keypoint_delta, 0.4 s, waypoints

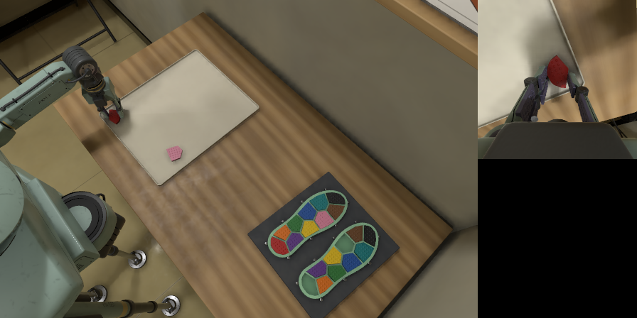R -433 935 590, 0 100 0, -97 0 -25, 36. Base. Camera 962, 0 91 40, 100 0 0

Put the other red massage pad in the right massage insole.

R507474494490500499509500501 B500500500
